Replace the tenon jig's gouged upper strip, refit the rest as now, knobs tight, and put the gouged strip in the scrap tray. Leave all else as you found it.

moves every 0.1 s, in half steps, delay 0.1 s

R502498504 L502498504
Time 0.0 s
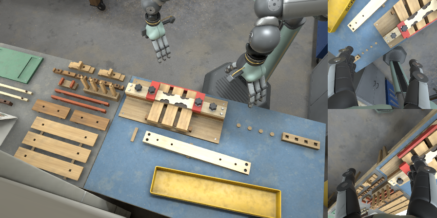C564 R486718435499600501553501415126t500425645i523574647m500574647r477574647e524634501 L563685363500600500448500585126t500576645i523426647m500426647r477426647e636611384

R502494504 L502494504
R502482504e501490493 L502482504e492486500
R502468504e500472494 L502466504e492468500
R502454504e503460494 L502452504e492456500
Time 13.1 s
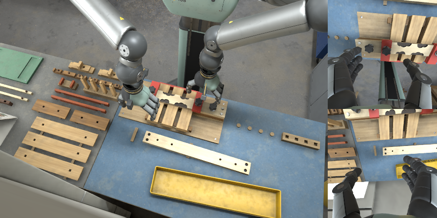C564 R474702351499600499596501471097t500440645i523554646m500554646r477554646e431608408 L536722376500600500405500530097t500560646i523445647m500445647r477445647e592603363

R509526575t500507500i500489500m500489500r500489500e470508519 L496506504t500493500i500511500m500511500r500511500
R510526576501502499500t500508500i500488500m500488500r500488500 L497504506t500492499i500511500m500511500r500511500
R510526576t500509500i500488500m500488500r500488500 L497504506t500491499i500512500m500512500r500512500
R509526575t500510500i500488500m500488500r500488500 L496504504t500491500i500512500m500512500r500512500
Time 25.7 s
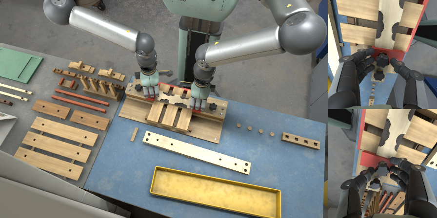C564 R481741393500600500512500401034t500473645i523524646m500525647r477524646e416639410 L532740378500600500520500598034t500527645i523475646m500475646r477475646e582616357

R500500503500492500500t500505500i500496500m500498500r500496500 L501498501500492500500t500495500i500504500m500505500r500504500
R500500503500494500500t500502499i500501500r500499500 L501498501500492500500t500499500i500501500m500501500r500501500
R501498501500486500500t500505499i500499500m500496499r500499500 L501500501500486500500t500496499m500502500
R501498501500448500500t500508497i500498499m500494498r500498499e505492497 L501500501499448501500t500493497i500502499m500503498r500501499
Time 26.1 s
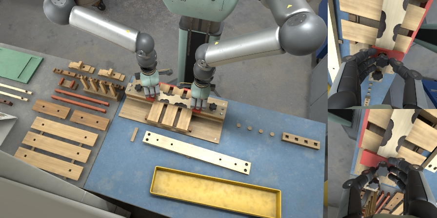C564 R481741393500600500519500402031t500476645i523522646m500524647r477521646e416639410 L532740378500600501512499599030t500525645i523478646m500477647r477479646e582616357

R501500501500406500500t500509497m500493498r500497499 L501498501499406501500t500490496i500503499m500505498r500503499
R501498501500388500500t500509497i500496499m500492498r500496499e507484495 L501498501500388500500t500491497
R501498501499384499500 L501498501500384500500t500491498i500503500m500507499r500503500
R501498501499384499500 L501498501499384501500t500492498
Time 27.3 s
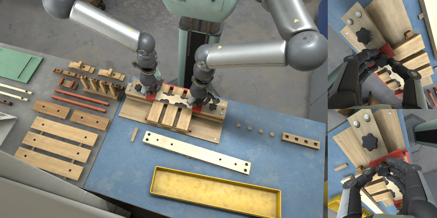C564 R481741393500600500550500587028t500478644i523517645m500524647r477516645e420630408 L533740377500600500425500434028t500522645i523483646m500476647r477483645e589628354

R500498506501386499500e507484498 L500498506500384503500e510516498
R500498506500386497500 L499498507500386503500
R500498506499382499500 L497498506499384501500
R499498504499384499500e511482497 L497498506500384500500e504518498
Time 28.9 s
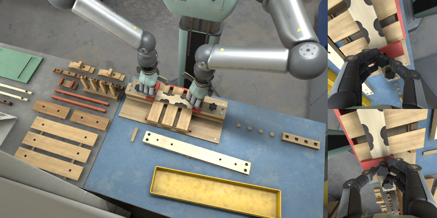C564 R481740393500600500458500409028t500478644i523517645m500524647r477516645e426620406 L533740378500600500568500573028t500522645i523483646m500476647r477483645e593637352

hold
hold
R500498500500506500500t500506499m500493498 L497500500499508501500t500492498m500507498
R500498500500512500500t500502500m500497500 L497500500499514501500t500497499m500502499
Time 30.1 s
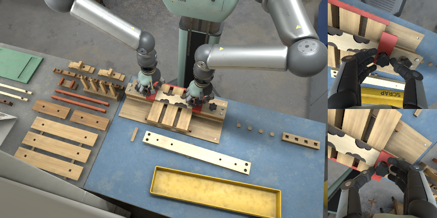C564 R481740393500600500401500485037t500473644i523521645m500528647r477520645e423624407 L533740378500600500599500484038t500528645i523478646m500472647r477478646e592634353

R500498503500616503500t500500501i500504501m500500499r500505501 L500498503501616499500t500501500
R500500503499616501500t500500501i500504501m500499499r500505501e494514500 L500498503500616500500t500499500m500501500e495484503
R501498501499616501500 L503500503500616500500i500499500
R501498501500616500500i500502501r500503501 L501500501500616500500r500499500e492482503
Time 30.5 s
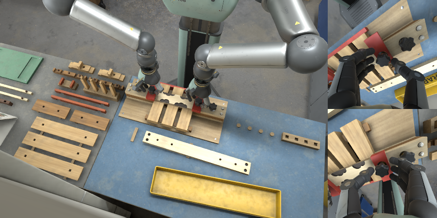C564 R481740393500600500424500566039t500471645i523525646m500528647r477525646e421627407 L532740378500600500551500414039t500530645i523474647m500472647r477474646e590630353

R501500501501618501500 L501500501500618497500
R500500503501616501500r500501500 L500498503499616499500
R500500503500614500500e495512503 L500498503500614500500e492482503
R501498501499618501500 L501498501501618499500
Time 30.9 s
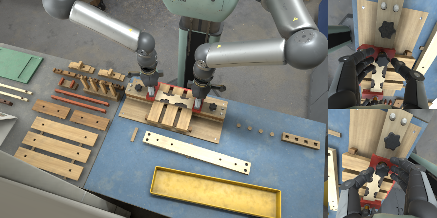C564 R481741393500600500502500600038t500471645i523527647m500527646r477527647e419631408 L533740378500600500467500406039t500529645i523473647m500472647r477473646e588627354

R503498503500618503500 L501498501501618499500
R502498504501616501500 L500498503500614500500e490482505
R501498501500616500500 L501500501500616500500
R499498501499614501500e495512503 L501498501500616500500
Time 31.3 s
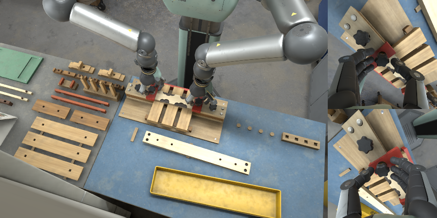C564 R481740393500600500578500562038t500471645i523527647m500527646r477527646e418634408 L533740378500600500406500465039t500529645i523473647m500472647r477473646e586622355

R500500503499616501500 L500498503501618499500
R501498501500616500500e496512502 L500498503500616500500e499500501
R501498501500618500500 L501500501500616500500
R501498501501618501500 L501500501500616500500
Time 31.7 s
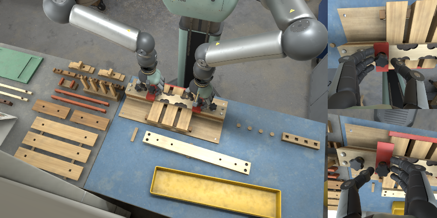C564 R481740393500600500598500480038t500471645i523527647m500527646r477527646e417637409 L532740378500600500413500549039t500529645i523473647m500472647r477473646e585620355

R503500503501616501500e501500499 L501498501500616500500e496502502
R500500503500616500500e505484497 L500498503501618499500e505510497
R500498503499616501500 L501498501500616500500
R501498501500608500500e497508503 L501498501500606500500
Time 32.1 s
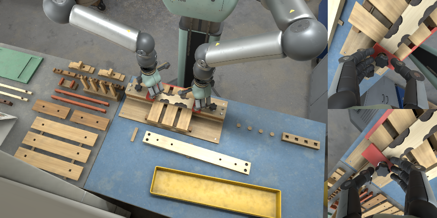C564 R481740393500600500548500412038t500471645i523527647m500527646r477527646e417637409 L532740378500600501482499598039t500529645i523473647m500472647r477473646e585620355

R503500503500568500500 L501498501499568499500
R500498503 L500500503
R500498503500504500500 L500500503500504500500
hold
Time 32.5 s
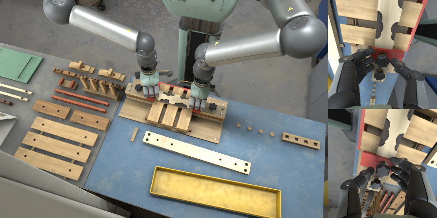C564 R481740393500600500508500400038t500471645i523527647m500527646r477527646e417638409 L532740378500600500523500597039t500529645i523473647m500472647r477473646e583618356

L501498501
hold
hold
R501498501500492500500t500504500i500496500m500497500r500497500 L501498501500492500500t500496500i500503500m500504500r500503500
R501498501500486500500t500505500i500495500m500495500r500495500 L501498501500486500500t500495500i500505500m500506500r500505500
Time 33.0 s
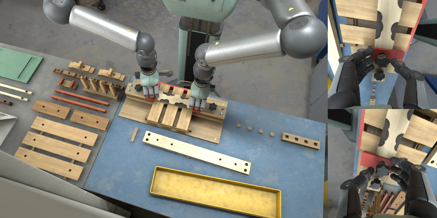C564 R481740393500600500508500400038t500471645i523527647m500527646r477527646e417638409 L532740378500600500523500597039t500529645i523473647m500472647r477473646e583618356

R501498501500488500500t500505500i500495500 L501500501500488500500t500495500
R501498501500492500500t500505500i500495500m500495500r500495500 L500500503500492500500t500495500i500505500m500506500r500505500
R500498503499492501500t500501500i500499500m500499500r500501500 L500498503500494500500t500498499i500501500m500501499r500499500
R500500503499486501500t500504498i500499499m500498499r500499499 L501498501500486500500t500495499i500501500m500503499r500501500
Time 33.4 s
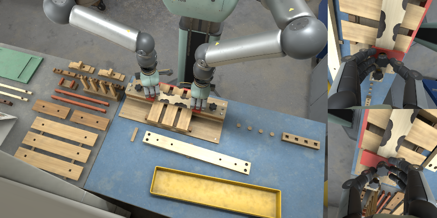C564 R481740393500600500516500401031t500475645i523522647m500524647r477522646e417638409 L532740378500600500515500599031t500525645i523478646m500477647r477478646e584619356

R501500501500448500500t500508497i500498498m500496498r500498499 L501500501499446501500t500492497i500502499m500505498r500502499
R501498501501406499500t500509497i500496499m500495499r500496499e504490498 L501500501499406501500t500490497i500503499m500506498r500504499
R501498501499388499500m500494499 L501498501499390501500t500492497m500507498
R501498501499386499500e505482497 L501498501499386501500t500494499e510516495
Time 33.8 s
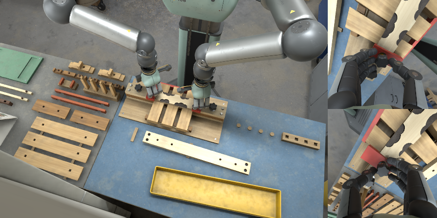C564 R481740393500600500553500415029t500477644i523519645m500524646r477520646e417637409 L532740378500600500476500597029t500523644i523480646m500476647r477480646e585621355

R501498501500384500500t500508498i500498500m500492498r500498500 L501498501500382500500t500493498m500508498
R504498501500382500500 L503498503500382500500i500501500m500509498r500501500
R503498503500384500500e505486497 L502498504499386501500t500492498
R503498503500384500500r500499500 L502498504499386501500i500502500m500510498r500502500e508516497
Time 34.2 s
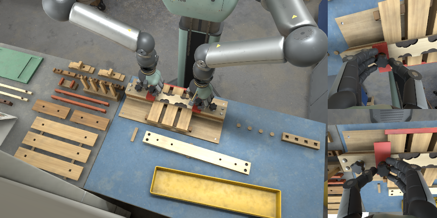C564 R481740393500600500599500485029t500478644i523516646m500524647r477518645e418634408 L532740378500600500411500545029t500523644i523481646m500476647r477481646e588625354

R503498503500384500500t500508498i500499500r500499500 L502498504500384503500
R502498504501384499500m500492498e504486498 L502498504500382503500t500492498
R503498505501384499500 L500498506500384500500
R503498505500382500500e508484497 L500498506500384500500e504516496
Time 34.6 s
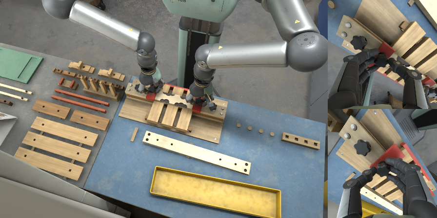C564 R481740393500600500576500565029t500478645i523516645m500524647r477517645e420630408 L533740377500600500408500461029t500522645i523483646m500476647r477483646e590629353

R500498506499384499500t500509497 L499498507499384501500
R500498506499384499500e510484498 L499498507499384501500
R500498506500382500500 L497498506500382503500
R500498506500384500500 L497498506500384503500e503512500
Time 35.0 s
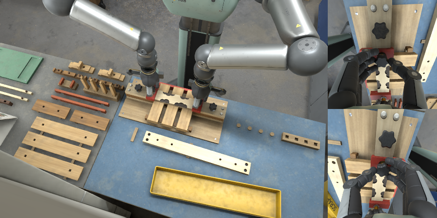C564 R481740393500600499498501600029t500478645i523515645m500524647r477517645e421627407 L533740377500600500471500404029t500523645i523483646m500476647r477483646e591633353

R499498504501384499500m500492498 L496498504499384501500
R497500506501382499500e507482498 L495498506499384501500
R497498506500382500500 L495498503500382503500
R497498503500384500500e497506500 L495498503500384503500e503508500
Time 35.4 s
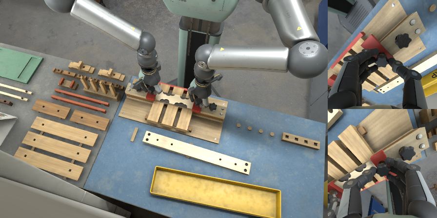C564 R482740393500600500422500563029t500478645i523515645m500524647r477517645e424623406 L533739378500600500554500416029t500523645i523483646m500476647r477483646e593636352

R497500503500384500500 L495498503499384501500e492488500
R496498504500382497500 L493498502500382500500
R496498502499382499500 L494498500500382500500e501504499
R496498502499384499500e495508503 L497498500499384501500t500490497i500501500r500501500
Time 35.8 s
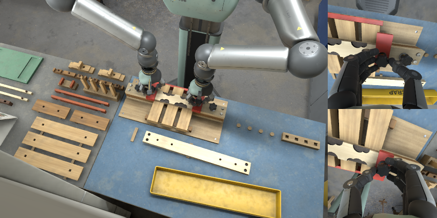C564 R482740393500600500402500481029t500478644i523515645m500524647r477517645e424623406 L533739378500600500599500487029t500523645i523483646m500477647r477483646e593636353

R497498500500384500500 L497500500499384501500
R497498500500392500500 L497498500499392501500
R497498500500432500500 L497498500499432501500
hold
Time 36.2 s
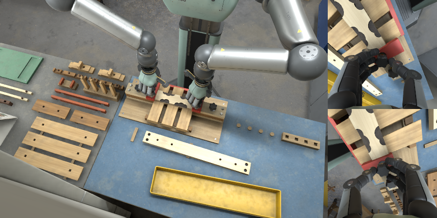C564 R481740393500600500450500414029t500478645i523515645m500524647r477517645e424622406 L533739378500600500575500566029t500523645i523484646m500477647r477484645e594639352

R500498500500496500500 L499500499500496500500
hold
L499498501
hold
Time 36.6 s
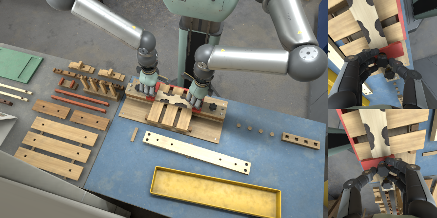C564 R481740394500600500460500409029t500478644i523515645m500524647r477517645e425622406 L533739378500600501567499574029t500523645i523484646m500477647r477484645e594640352

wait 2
L500498503500500500500
hold
Lt500490497i500501500m500511497r500501500
hold
Rt500508498m500491498r500499500
R500498500499506499500t500504499m500496499 L500500500500504500500t500496499m500505499
R500498500499512499500t500499500m500500501r500501500 L499500499500512500500t500501500i500499500m500500501r500499500e494486500
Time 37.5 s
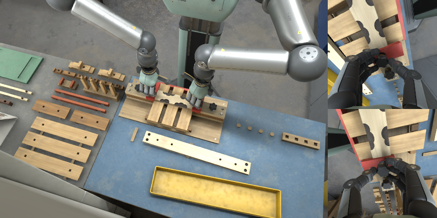C564 R481740393500600500459500409029t500478645i523515645m500524647r477516645e425622406 L533739378500600501568500574028t500523645i523485645m500476647r477485645e594640352

R500500500500512500500i500501500m500501500 L499498499500514500500m500499500
R499500501500510500500m500501500r500502500 L499498499497510500500i500498500m500499500r500498500e492480500
R500498500500536500500t500500499i500502500m500501499r500502500 L500500500500536500500t500500499i500498500m500498499r500498500
R500498500500580500500t500499500i500503500m500502500r500503500 L500500500500580500500t500501500i500497500r500497500e493480502
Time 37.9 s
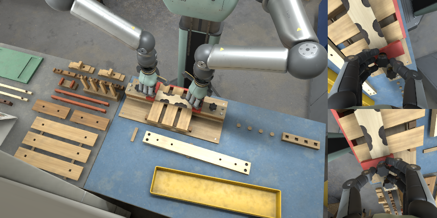C564 R481740393500600500450500414032t500476645i523516645m500525647r477517645e424623406 L532739378500600500575500566032t500525646i523484645m500476648r477484645e593637352

R501500501501608501500t500496500i500506500m500505500r500506500 L501500501500608500500t500504499i500493500m500495499r500493500
R501500501501616501500t500495500i500509501m500503500r500507501 L501498501499616499500t500504500i500491501m500497500r500491501
R501498501499616501500t500495500i500508501r500507501e493514502 L501498501501616499500t500504499m500499500
R500498503499616501500t500498500m500499500 L500500503501616499500t500501500i500495501r500495501
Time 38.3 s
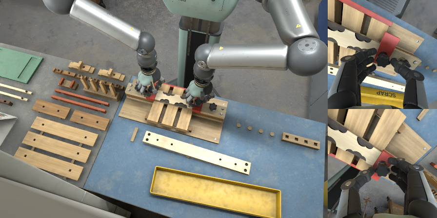C564 R481740393500600500403500475039t500472645i523522646m500529647r477523646e422626407 L532739378500600500600500493039t500529645i523477646m500472647r477477646e592633353

R500498503501618501500 L500498503500616500500
R502500504501618501500t500501500i500502500e490516502 L502498504500618500500t500499500
R501498501499616501500m500499500 L501498501499616499500t500499500
R501498501499616501500 L501498501499616499500
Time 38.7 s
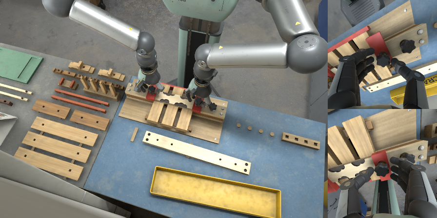C564 R481740393500600500419500559039t500471645i523526646m500528647r477526646e420629408 L533739378500600500558500419039t500530645i523474647m500473647r477474647e591631353

R500500503501616501500e496514502 L500500503501614499500
R500500503501618501500 L500500503501616499500
R501498501499616501500 L501498501500616500500e495482503
R501498501499618501500 L501498501500618500500
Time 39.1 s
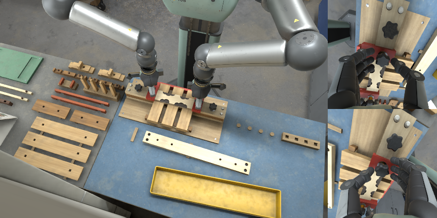C564 R481740393500600500493500600038t500471645i523527646m500527647r477526646e419632408 L532740378500600500476500403039t500529645i523474647m500473647r477474647e589628353

R500498503500618500500 L501498501499616499500
R500498503500616500500e496512502 L500498503500616500500e486482506
R500500503501616501500 L501498501501616499500
R501500501501616501500 L501500501501614499500
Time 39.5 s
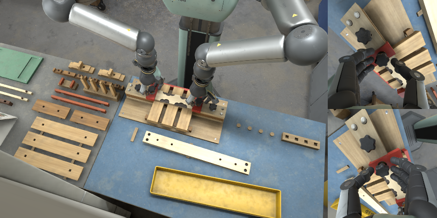C564 R481740393500600500572500569038t500471645i523527646m500527647r477526646e417636409 L532739378500600500410500456039t500529645i523474647m500473647r477474647e587624354

R501498501500618500500e496512502 L501500501500618500500e489480506
R501498501499616501500 L500498503500616500500
R501498501500618503500e504492496 L500498503500618500500
R502500504501616501500e505486497 L500498503500616500500e496496502
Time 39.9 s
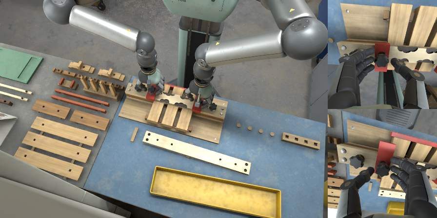C564 R481740393500600500599500489038t500471645i523527646m500527647r477526646e417638409 L532739378500600500409500540039t500529645i523474647m500473647r477474647e584619356

R501498501500616500500 L501498501500616500500e508510497
R501498501500618500500 L501498501500616500500e510516495
R501498501500618500500 L501500501501618499500
R500500503499616501500 L501500501500616497500
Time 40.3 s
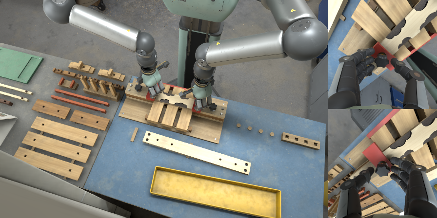C564 R481740393500600500555500416038t500471645i523527646m500527647r477526646e417638409 L532739378500600500472500596039t500529645i523474647m500473647r477474647e585620355

R500500503500586500500e499506501 L501498501499586499500
R502498504500540500500 L500498503500540500500
hold
hold
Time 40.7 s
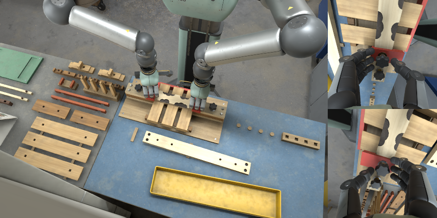C564 R481740393500600500507500400038t500471645i523527646m500527647r477526646e416639410 L532739378500600500522500597039t500529645i523474647m500473647r477474647e583618356

hold
hold
R500498503500492500500t500502500i500498500m500498500r500498500 L500498503500492500500t500498500i500502500m500503500r500502500
R501498501500486500500t500505500i500495500m500495500r500496500 L501498501500486500500t500495500i500505500m500506500r500505500
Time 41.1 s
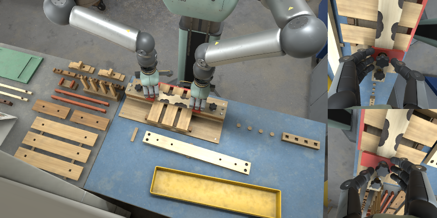C564 R481740393500600500508500400038t500471645i523527646m500527647r477526646e416639410 L532739378500600500522500598039t500529645i523474647m500473647r477474647e583618356

R501500501500488500500m500495500 L501498501499488501500
R501500501500492500500t500505500i500495500m500495500r500496500 L503500503499492501500t500495500i500505500m500506500r500505500
R500498503500492500500t500505500i500496500m500499500r500496500 L502500504500492500500t500498500i500504500m500501500r500504500
R500498503500486500500t500503499i500499500m500498499r500499500 L500498503500484500500t500497499i500501500m500503499r500501500
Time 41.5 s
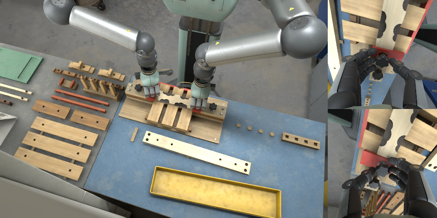C564 R481740393500600500517500401031t500475645i523522646m500524647r477522646e416639410 L532739378500600500513500599031t500525645i523479647m500477647r477479647e584618356

R500500503500448500500t500506498i500499500m500496499r500499500 L500500503500448500500t500494498i500502499m500505498r500502499
R501498501500408500500t500509497i500498499m500493498r500498499 L503500503500408500500t500491497i500502499m500507498r500502499e508512497
R501498501500388500500t500508497 L503498503500388500500t500493498
R501498501499382499500t500509497i500496499m500491498r500496499e504484498 L501498501499384501500
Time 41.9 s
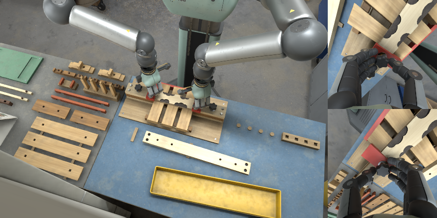C564 R481740393500600500560500420030t500477644i523520646m500524647r477520646e417638409 L532739378500600500466500594029t500523644i523481646m500476647r477481646e585620355

R501498501499382499500t500508498 L503498503499382501500i500502500m500509498r500502500
R503498503500384500500i500498500 L503498503499384501500t500493499
R503498503500384500500m500490498e507484495 L502498504499386501500t500493498
R503498503500384500500 L502498504500384503500t500492498i500502500m500510498r500502500
